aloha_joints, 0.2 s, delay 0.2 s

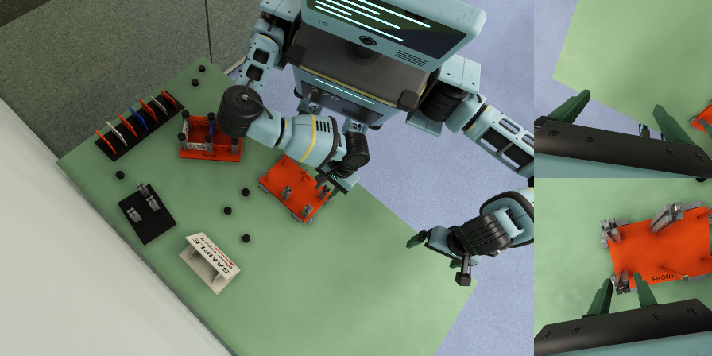R joints 127 -3 -101 109 -94 84 -51, 357 71 63, 20 -7 -98, -30 -96 1, 37. L joints 129 73 -91 113 97 -98 41, 439 385 152, 0 0 -100, 0 -100 0, 110. Torso joints 397. Base. Camera 815 1 1028, -39 -10 -91, -42 90 8
[2.260, 1.273, -1.594, 1.977, 1.698, -1.707, 0.713, 1.00, 2.212, -0.050, -1.759, 1.904, -1.643, 1.469, -0.887, 0.34, 0.397, 0.000, 0.000, 0.000]

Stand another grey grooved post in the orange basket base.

[2.260, 1.271, -1.594, 1.977, 1.698, -1.708, 0.715, 1.00, 2.275, 0.026, -1.683, 1.930, -1.565, 1.521, -0.946, 0.34, 0.397, 0.000, 0.000, 0.000]
